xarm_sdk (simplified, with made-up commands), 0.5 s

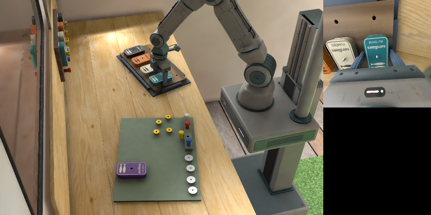R 426 -274 41, 0 0 -100, -29 96 0, 72. Base. Camera 767 1180 1174, -17 -73 -66, -97 24 -1
arm.set_servo_cartesian([425.6, -273.8, 41.0, 179.8, -0.1, -163.2])
arm.set_gripper_position(558)
base.move(0.0, 0.0, 0.0)

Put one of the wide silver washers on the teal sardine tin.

arm.set_servo_cartesian([425.0, -265.6, 78.3, 179.7, 0.0, -163.2])
